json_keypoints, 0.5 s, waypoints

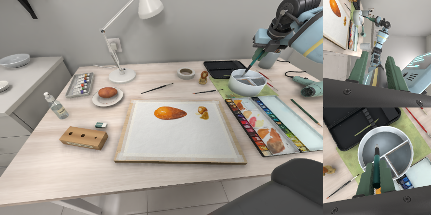R 606 -632 188, 34 -26 -90, -59 -81 1, 11. L 364 241 312, 26 -96 -6, -19 -11 98, 32. Base. Head -21 45. Camera 229 -29 438, 66 -25 -71, -36 -93 0
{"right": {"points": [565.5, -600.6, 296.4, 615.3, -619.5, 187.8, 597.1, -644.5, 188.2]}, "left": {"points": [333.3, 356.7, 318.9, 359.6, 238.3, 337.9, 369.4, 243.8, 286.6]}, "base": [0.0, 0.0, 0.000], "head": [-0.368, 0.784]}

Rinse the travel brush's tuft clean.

{"right": {"points": [579.5, -592.3, 268.7, 626.3, -615.6, 160.2, 614.6, -631.8, 160.5]}, "left": {"points": [333.3, 356.8, 318.9, 359.5, 238.3, 337.9, 369.3, 243.9, 286.6]}, "base": [0.0, 0.1, 0.000]}
